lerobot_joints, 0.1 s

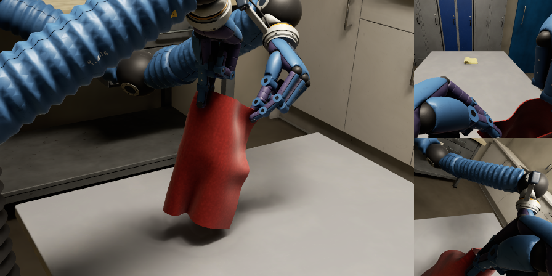R joints 84 37 -52 87 99 -88 -28, 802 -168 249, -8 2 -100, 20 98 0, 0, tips 15 31 144, 16 43 143, 6 37 68, -10 35 57. L joints 71 8 -33 72 74 -77 23, 877 -109 206, -39 -59 -71, -84 55 0, 0, tips 17 -32 144, 16 -42 143, 6 -37 73, -10 -36 58. Torso joints 235. Camera 1002 -994 560, -21 89 -41, 97 24 3
{"right_j1.pos": 84.0, "right_j2.pos": 36.6, "right_j3.pos": -51.9, "right_j4.pos": 87.0, "right_j5.pos": 98.8, "right_j6.pos": -88.3, "right_j7.pos": -28.5, "right_grip.pos": 0, "right_thumb_x.pos": 15.1, "right_thumb_y.pos": 30.8, "right_thumb_z.pos": 143.9, "right_index_x.pos": 15.6, "right_index_y.pos": 42.7, "right_index_z.pos": 142.7, "right_middle_x.pos": 6.4, "right_middle_y.pos": 37.4, "right_middle_z.pos": 68.1, "right_ring_x.pos": -9.6, "right_ring_y.pos": 35.4, "right_ring_z.pos": 57.4, "left_j1.pos": 70.6, "left_j2.pos": 7.7, "left_j3.pos": -33.1, "left_j4.pos": 72.4, "left_j5.pos": 73.8, "left_j6.pos": -77.3, "left_j7.pos": 23.3, "left_grip.pos": 0, "left_thumb_x.pos": 16.5, "left_thumb_y.pos": -31.9, "left_thumb_z.pos": 144.0, "left_index_x.pos": 15.5, "left_index_y.pos": -42.5, "left_index_z.pos": 142.9, "left_middle_x.pos": 6.1, "left_middle_y.pos": -36.5, "left_middle_z.pos": 72.6, "left_ring_x.pos": -9.5, "left_ring_y.pos": -35.7, "left_ring_z.pos": 57.9, "t1.pos": 234.8}

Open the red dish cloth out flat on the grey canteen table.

{"right_j1.pos": 83.8, "right_j2.pos": 36.9, "right_j3.pos": -51.4, "right_j4.pos": 87.9, "right_j5.pos": 100.6, "right_j6.pos": -90.2, "right_j7.pos": -40.5, "right_grip.pos": 0, "right_thumb_x.pos": 17.2, "right_thumb_y.pos": 62.0, "right_thumb_z.pos": 139.1, "right_index_x.pos": 21.0, "right_index_y.pos": 13.5, "right_index_z.pos": 124.2, "right_middle_x.pos": 6.8, "right_middle_y.pos": 36.8, "right_middle_z.pos": 66.0, "right_ring_x.pos": -9.1, "right_ring_y.pos": 35.1, "right_ring_z.pos": 57.8, "left_j1.pos": 71.5, "left_j2.pos": 8.7, "left_j3.pos": -35.0, "left_j4.pos": 75.7, "left_j5.pos": 69.9, "left_j6.pos": -77.4, "left_j7.pos": 26.4, "left_grip.pos": 0, "left_thumb_x.pos": 17.1, "left_thumb_y.pos": -63.8, "left_thumb_z.pos": 138.9, "left_index_x.pos": 21.1, "left_index_y.pos": -13.3, "left_index_z.pos": 124.5, "left_middle_x.pos": 7.1, "left_middle_y.pos": -36.5, "left_middle_z.pos": 68.9, "left_ring_x.pos": -9.1, "left_ring_y.pos": -35.1, "left_ring_z.pos": 57.9, "t1.pos": 233.4}
